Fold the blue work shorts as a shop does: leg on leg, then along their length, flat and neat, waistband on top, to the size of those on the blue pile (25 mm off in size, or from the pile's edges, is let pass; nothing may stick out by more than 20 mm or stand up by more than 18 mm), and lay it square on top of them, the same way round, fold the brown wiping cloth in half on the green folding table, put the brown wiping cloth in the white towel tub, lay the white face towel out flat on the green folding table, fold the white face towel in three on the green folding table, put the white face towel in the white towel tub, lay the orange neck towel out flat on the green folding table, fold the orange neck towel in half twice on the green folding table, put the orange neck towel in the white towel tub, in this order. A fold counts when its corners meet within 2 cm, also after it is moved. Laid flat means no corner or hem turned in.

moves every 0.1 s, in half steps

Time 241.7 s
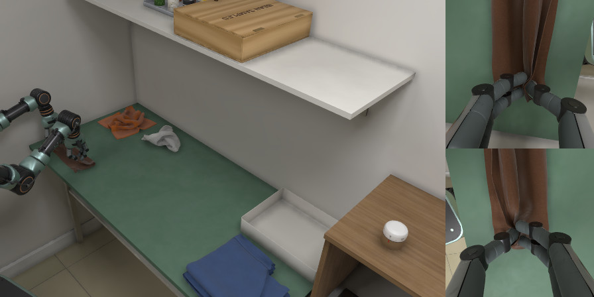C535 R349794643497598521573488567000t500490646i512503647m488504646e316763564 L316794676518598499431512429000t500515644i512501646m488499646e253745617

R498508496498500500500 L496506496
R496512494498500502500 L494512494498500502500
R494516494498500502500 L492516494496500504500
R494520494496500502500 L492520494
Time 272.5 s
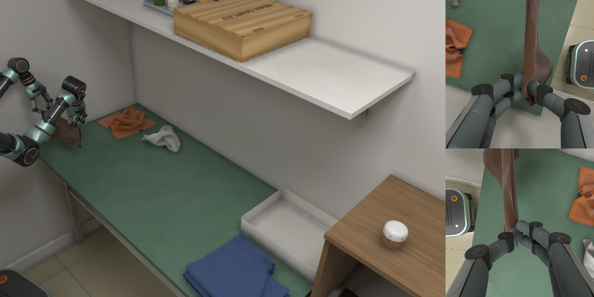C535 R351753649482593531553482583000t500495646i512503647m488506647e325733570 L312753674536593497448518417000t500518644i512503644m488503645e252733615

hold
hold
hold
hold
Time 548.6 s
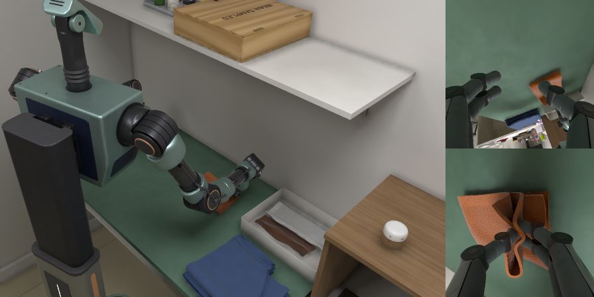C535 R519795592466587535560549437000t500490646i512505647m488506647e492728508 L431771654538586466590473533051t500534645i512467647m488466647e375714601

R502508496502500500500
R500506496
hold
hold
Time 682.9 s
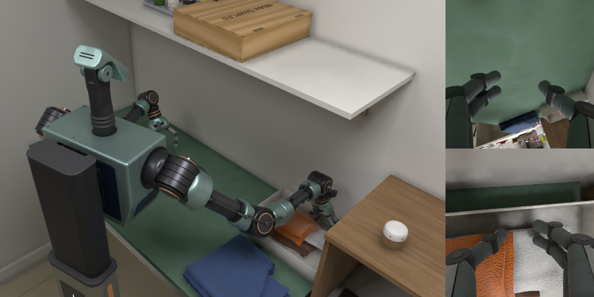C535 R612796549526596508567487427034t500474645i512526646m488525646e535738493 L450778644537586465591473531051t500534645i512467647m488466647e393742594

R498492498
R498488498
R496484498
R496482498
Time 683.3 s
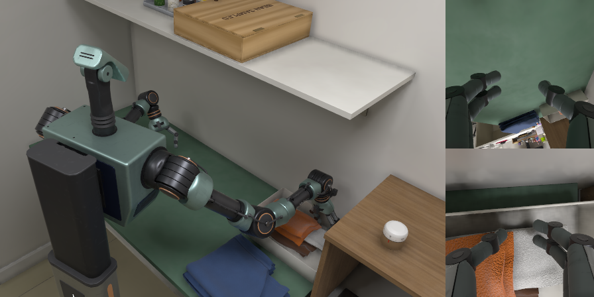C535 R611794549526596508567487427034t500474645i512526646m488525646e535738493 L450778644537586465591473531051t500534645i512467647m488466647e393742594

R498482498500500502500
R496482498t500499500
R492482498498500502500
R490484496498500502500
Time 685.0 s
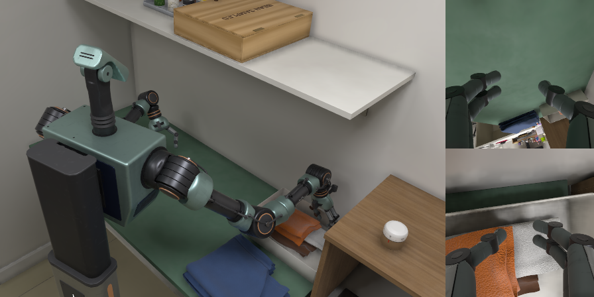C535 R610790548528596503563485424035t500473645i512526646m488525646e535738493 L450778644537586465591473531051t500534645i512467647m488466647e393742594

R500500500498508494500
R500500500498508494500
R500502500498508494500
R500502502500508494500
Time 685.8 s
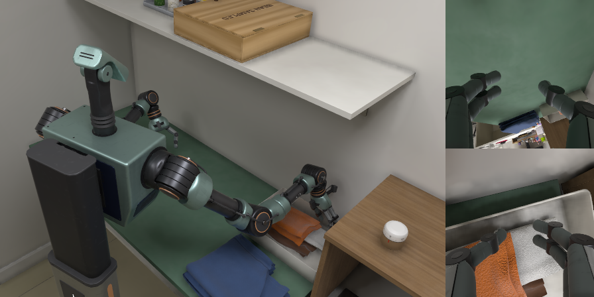C535 R612791549536593497551478417035t500473645i512526646m488525646e533740496 L450778644537586465591473531051t500534645i512467647m488466647e393742594

R498500498500502498500
R498500498500502498500
R498502498
R498502498
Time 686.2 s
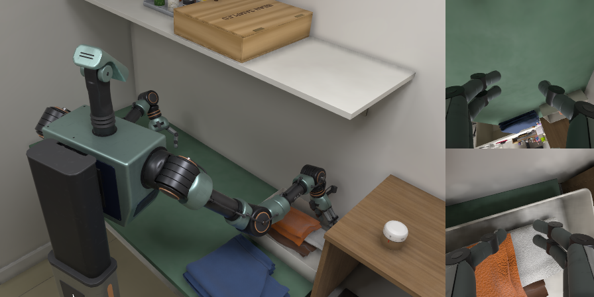C535 R612792549536593497550477416035t500473645i512526646m488525646e533740496 L450778644537586465591473531051t500534645i512467647m488466647e393742594

R498504498
R498508500
R498508500
R498508498
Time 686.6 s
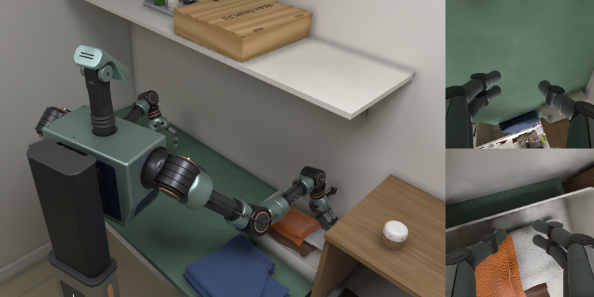C535 R612794549536593497550478416035t500473645i512526646m488525646e532740496 L450778644537586465591473531051t500534645i512467647m488466647e393742594

R500508498
R500508498
R498506498
R498508498
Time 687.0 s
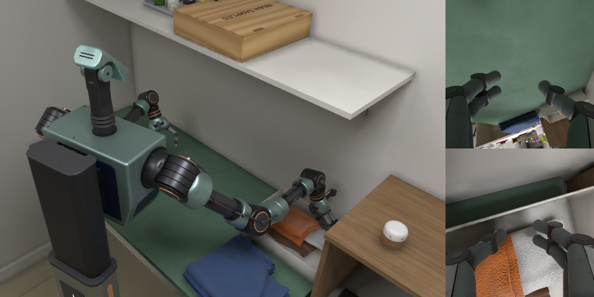C535 R612796549536593497550478416035t500473645i512526646m488525646e532740497 L450778644537586465591473531051t500534645i512467647m488466647e393742594

R498508498
hold
R498500500
hold
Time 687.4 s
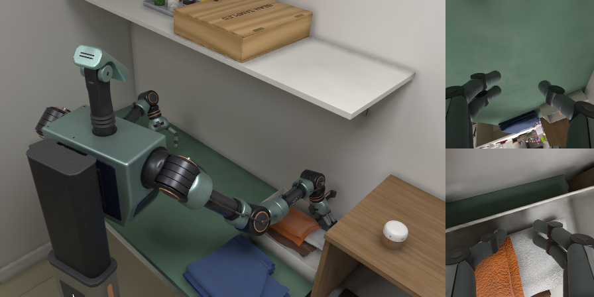C535 R612797549536593497550477416035t500473645i512526646m488525646e532740497 L450778644537586465591473531051t500534645i512467647m488466647e393742594

R498498498
R498498498
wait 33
R498494498
R498490498
R498486498
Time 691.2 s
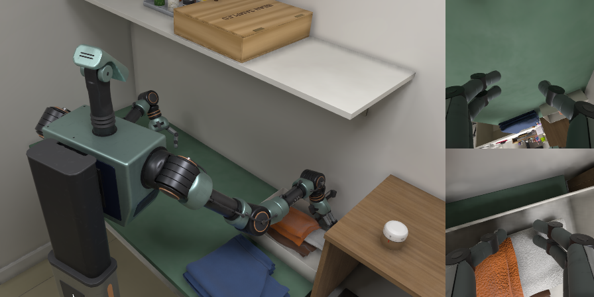C535 R612797549536593497550478416035t500473645i512526646m488525646e532740497 L450778644537586465591473531051t500534645i512467647m488466647e393742594

R498482498
R498480498
R498478498
R496478498500498502500
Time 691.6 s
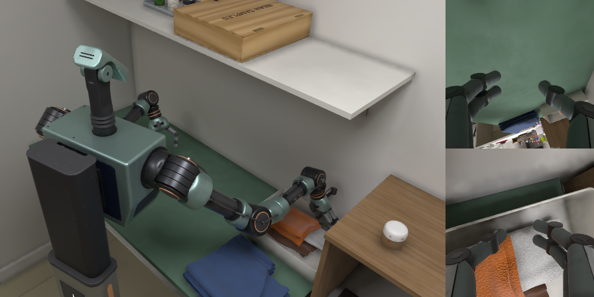C535 R612794549536593497550477416035t500473645i512526646m488525646e532740496 L450778644537586465591473531051t500534645i512467647m488466647e393742594

R496480498500496504500
R494482498500492504500
R490482496498492506500
R486484494498492508500
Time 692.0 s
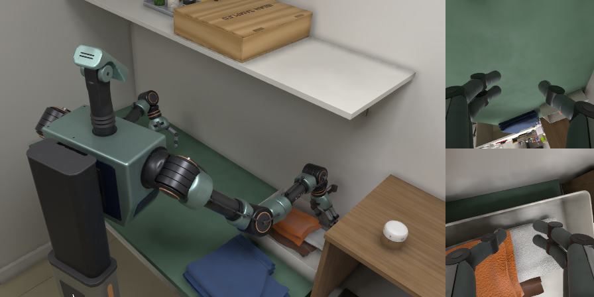C535 R612790549534594498554479419035t500473645i512526646m488525646e534739495 L450778644537586465591473531051t500534645i512467647m488466647e393742594

R486486492500492506500
R490490494500496504500
R492492496500498502500
R494494498500498502500
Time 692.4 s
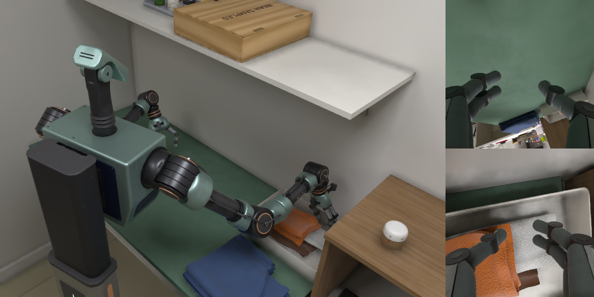C535 R609788548530595499559480421035t500473645i512526646m488525646e534739493 L450778644537586465591473531051t500534645i512467647m488466647e393742594

hold
hold
R500498500
R500500500500502498500
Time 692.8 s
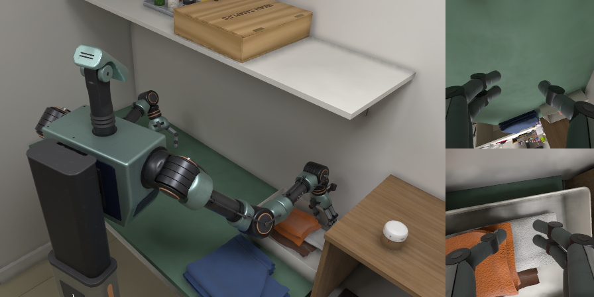C535 R609788547529596498559481422035t500473645i512526646m488525646e534739493 L450778644537586465591473531051t500534645i512467647m488466647e393742594

R502504502502502496500
R502506502502504496500
R504506500
R504506500500504496500
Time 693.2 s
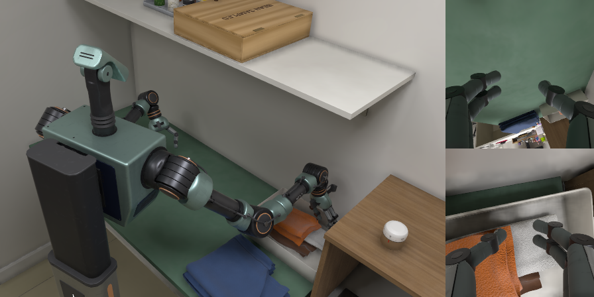C535 R610789548531595499557480420035t500473645i512526646m488525646e534739494 L450778644537586465591473531051t500534645i512467647m488466647e393742594

R506508500502504494500
R506508500502506496500
R506508498502504496500
R504508498500504494500
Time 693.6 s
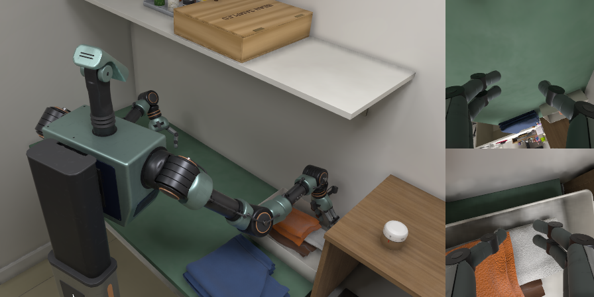C535 R612792548534594499553479418035t500473645i512526646m488525646e533740495 L450778644537586465591473531051t500534645i512467647m488466647e393742594

R504508496500504494500
R506506498502504494500
R506502496500504496500
R506498496500504498500
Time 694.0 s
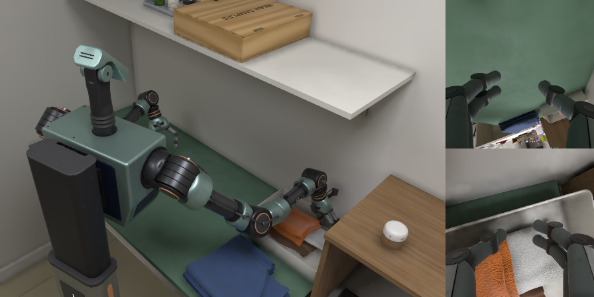C535 R614794548538593497550477416035t500473645i512526646m488525646e533740495 L450778644537586465591473531051t500534645i512467647m488466647e393742594

R508496494502504498500
R508496492502504498500
R504496494500502498500
R502496496
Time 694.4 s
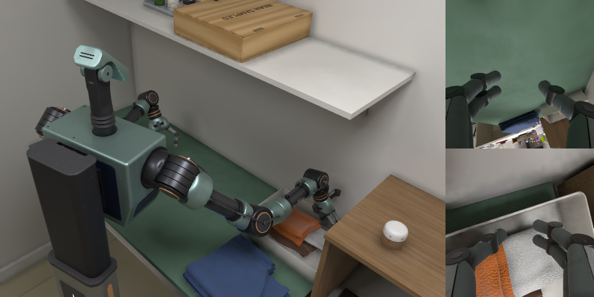C535 R616793547539592497548477415035t500473645i512526646m488525646e533739495 L450778644537586465591473531051t500534645i512467647m488466647e393742594

hold
hold
hold
R500492498
R500488496
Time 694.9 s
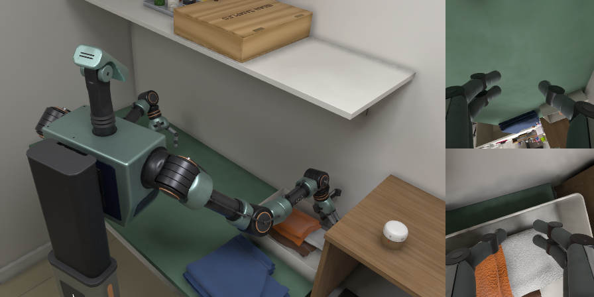C535 R616793546539592497548477415035t500473645i512526646m488525646e534739495 L450778644537586465591473531051t500534645i512467647m488466647e393742594

R498482496
R498478496
R498476498
R498476498500498504500
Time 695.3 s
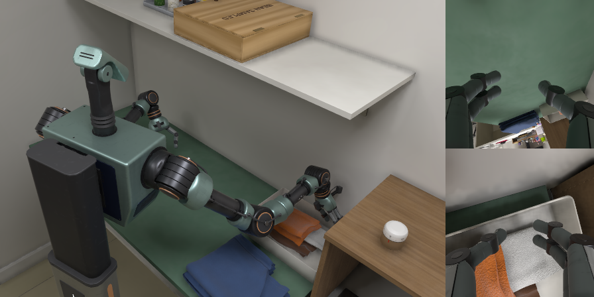C535 R616789546539592497548477415035t500473645i512526646m488525646e534739494 L450778644537586465591473531051t500534645i512467647m488466647e393742594

R494476494500494506500
R490478492500492508500
R486482490498492508500
R486484490498492508500
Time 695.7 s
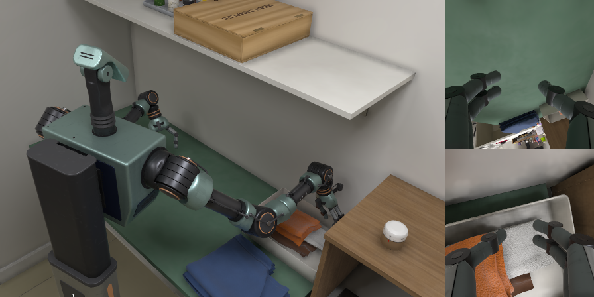C535 R615785545533594498554480418035t500473645i512526646m488525646e536737492 L450778644537586465591473531051t500534645i512467647m488466647e393742594

R486490490498494506500
R490492492500496504500
hold
hold
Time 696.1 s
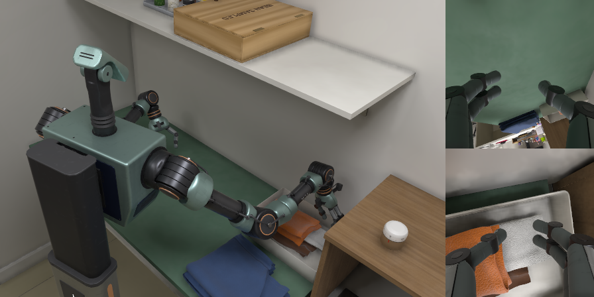C535 R613784543531595499556481420035t500473645i512526646m488525646e537737490 L450778644537586465591473531051t500534645i512467647m488466647e393742594

hold
R492496496
R486496494498500502500
R480498488498498504500
R474498486498496504500
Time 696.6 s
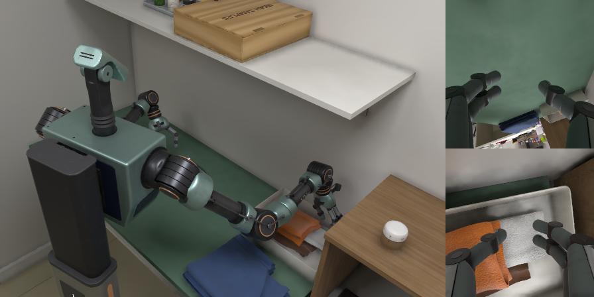C535 R611784543530595498557481420035t500473645i512526646m488525646e536738488 L450778644537586465591473531051t500534645i512467647m488466647e393742594

R470498481498496504500
R466498479498496504500
R468496479498496504500
R472496483500496506500
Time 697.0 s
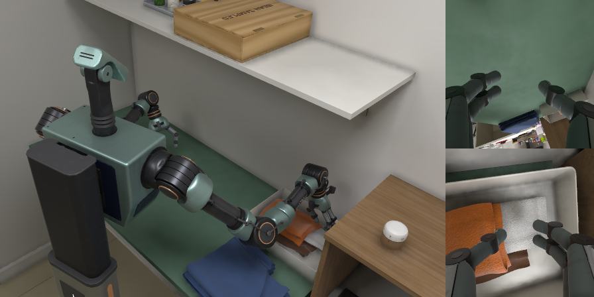C535 R605784539527596498560481422035t500473645i512526646m488525646e535740481 L450778644537586465591473531051t500534645i512467647m488466647e393742594

R480498488500498504500
R484498492498498502500
R490498496
hold
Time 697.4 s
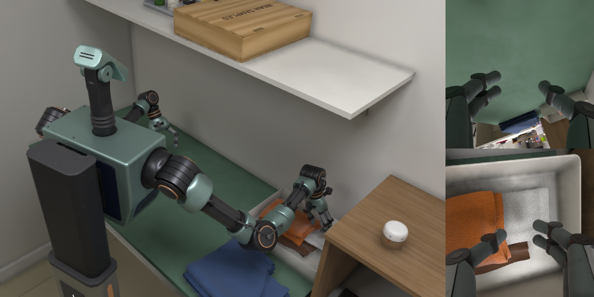C535 R601784537525597497562482424035t500473645i512526646m488525646e535740478 L450778644537586465591473531051t500534645i512467647m488466647e393742594

hold
hold
R494498494
R488500492500498502500
R482500488498498504500
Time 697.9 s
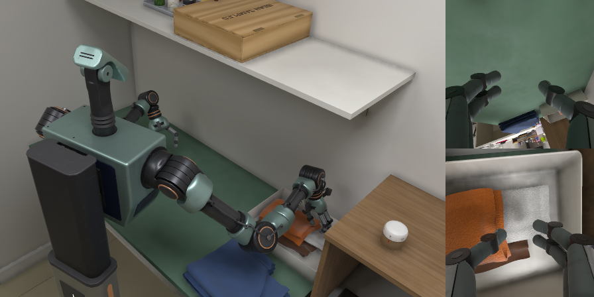C535 R600784536524597498563482424035t500473645i512526646m488525646e535740477 L450778644537586465591473531051t500534645i512467647m488466647e393742594

R478502484498496504500
R474504480498496504500
R470504477498496504500
R470504477498496504500
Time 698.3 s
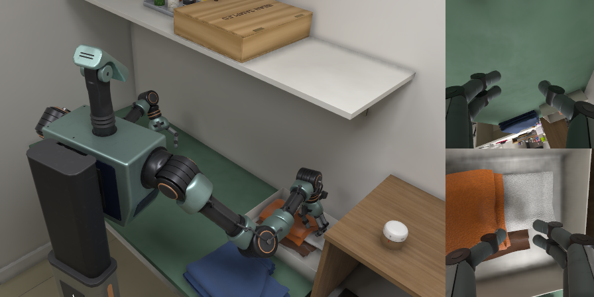C535 R595785532521598496565483426035t500473645i512526646m488525646e535740471 L450778644537586465591473531051t500534645i512467647m488466647e393742594

R474504480498496504500
R480502486498498504500
R486500492
R492500494500498502500
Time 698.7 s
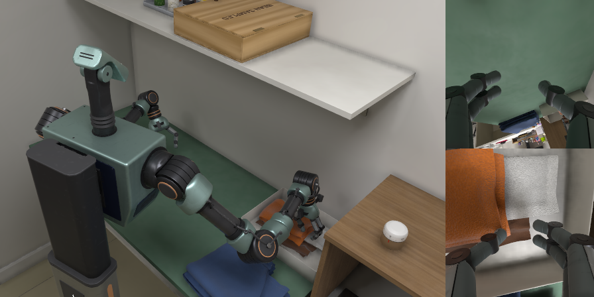C535 R591787529519598496567484427035t500473645i512526646m488525646e534739467 L450778644537586465591473531051t500534645i512467647m488466647e393742594

R496502496
R498504498
R498506498
R496508498
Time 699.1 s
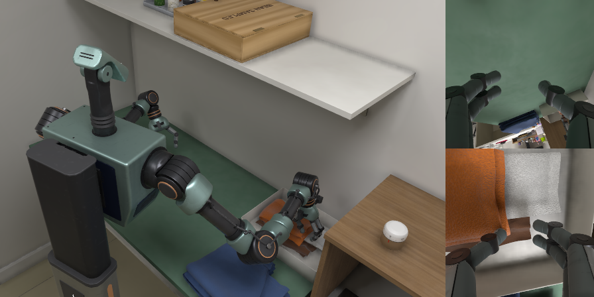C535 R591788529519598496568484428035t500473645i512526646m488525646e534740466 L450778644537586465591473531051t500534645i512467647m488466647e393742594

R496510496
R496510496
R496510496
R496510496
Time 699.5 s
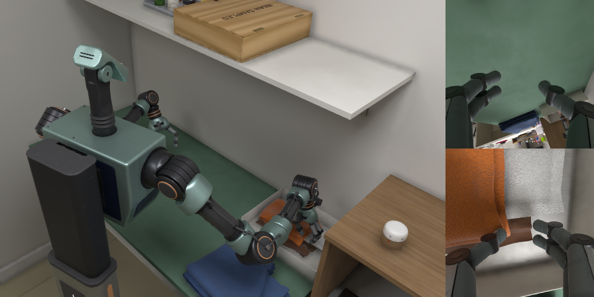C535 R590791528518598496568484428035t500473645i512526646m488525646e533740466 L450778644537586465591473531051t500534645i512467647m488466647e393742594

R496510496
R496510496
R496510494
R496508494
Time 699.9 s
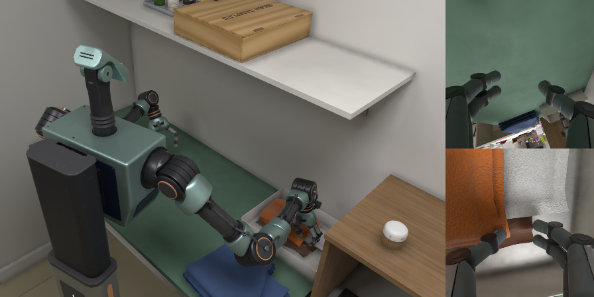C535 R590793528518598496568484428035t500473645i512526646m488525646e532741465 L450778644537586465591473531051t500534645i512467647m488466647e393742594

R496508494
R498510494
R498510494
R496508494
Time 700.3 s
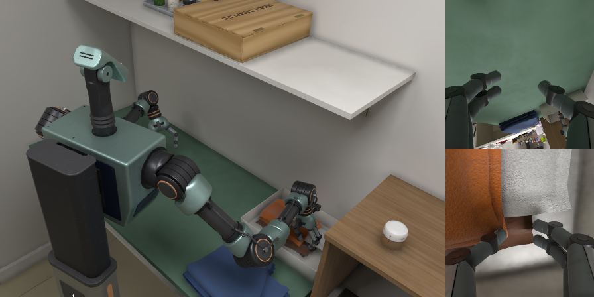C535 R590796527519598496568484428035t500473645i512526646m488525646e532742464 L450778644537586465591473531051t500534645i512467647m488466647e393742594

R496506496
R496504496
R498502496
R498500498
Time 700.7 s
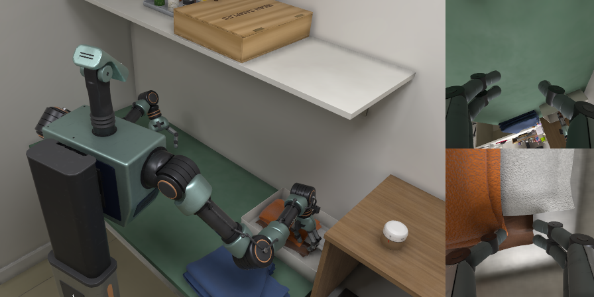C535 R589798526519598496568484428035t500473645i512526646m488525646e531742464 L450778644537586465591473531051t500534645i512467647m488466647e393742594

hold
hold
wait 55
R498494498
R498490498
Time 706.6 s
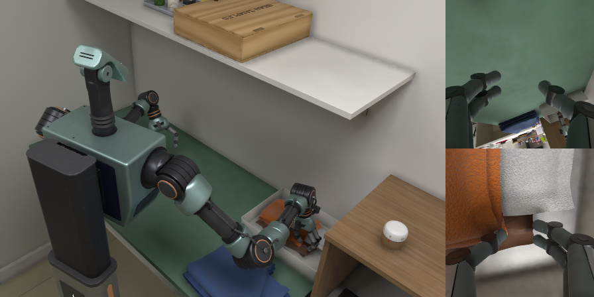C535 R589797526519598496568484428035t500473645i512526646m488525646e531742464 L450778644537586465591473531051t500534645i512467647m488466647e393742594

R498488496
R498484496
R498480494
R496480492
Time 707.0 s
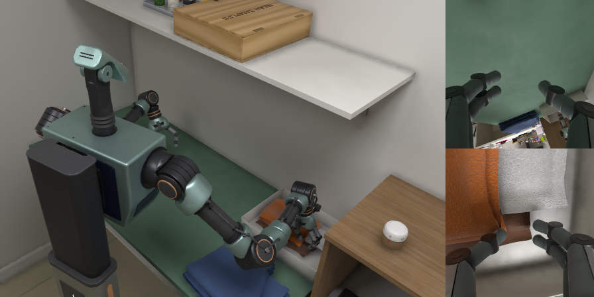C535 R589794525519598496568484428035t500473645i512526646m488525646e532740462 L450778644537586465591473531051t500534645i512467647m488466647e393742594

R496482490
R496480488
R496480490
R496480492
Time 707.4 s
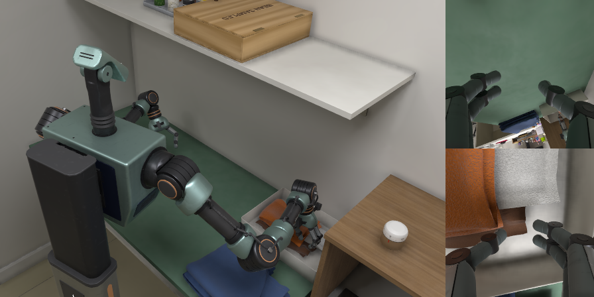C535 R589791523519598496568484428035t500473645i512526646m488525646e534737459 L450778644537586465591473531051t500534645i512467647m488466647e393742594

R498480496
R500478498
R500478500
R500478502
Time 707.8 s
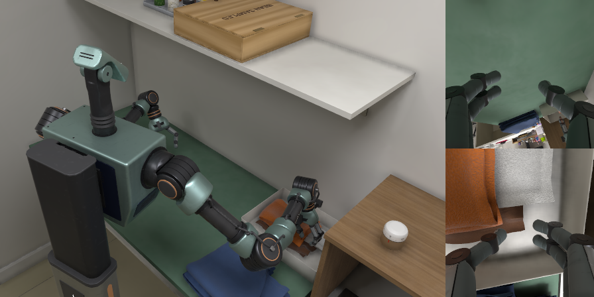C535 R589786523519598496568484428035t500473645i512526646m488525646e536735458 L450778644537586465591473531051t500534645i512467647m488466647e393742594

R502480504
R502482502
R500486502
R500488502
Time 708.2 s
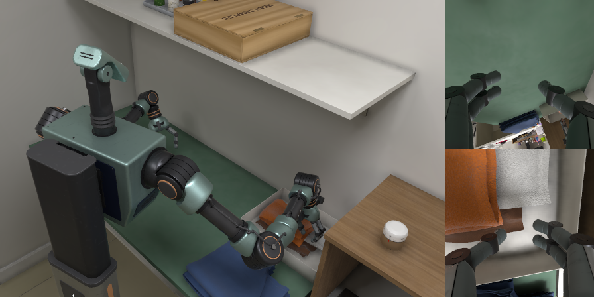C535 R590783524519598496568484428035t500473645i512526646m488525646e537734459 L450778644537586465591473531051t500534645i512467647m488466647e393742594

hold
hold
hold
R502498500498502498500t500505500i500496500m500496500
R504498500
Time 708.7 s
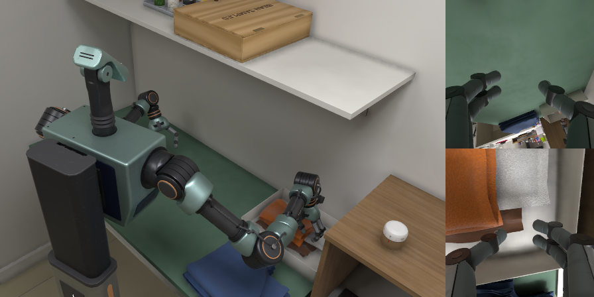C535 R590783524519598495567484428034t500474645i512525646m488525646e537734460 L450778644537586465591473531051t500534645i512467647m488466647e393742594

R508500500496500494500t500505500m500496500
R514500500494500492500t500505500i500496500m500496500
R516500500492502492500t500505500m500496500
R518502498490502490500t500505500i500496500m500496500
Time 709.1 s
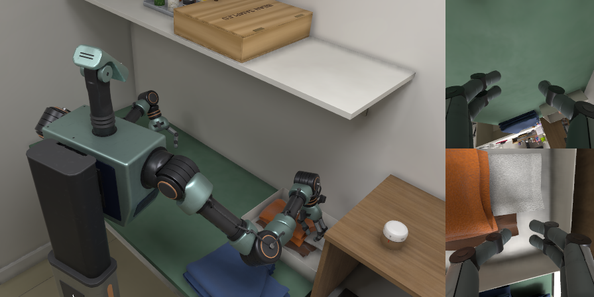C535 R593783524523597492566479428023t500480645i512521646m488520646e536737464 L450778644537586465591473531051t500534645i512467647m488466647e393742594

R516504498490502490500t500505500i500496500m500496500
R516504496492502490500t500505500m500496500
R516504494492502490500t500505500i500496500m500496500
R516504494490502490500t500505500i500496500m500496500
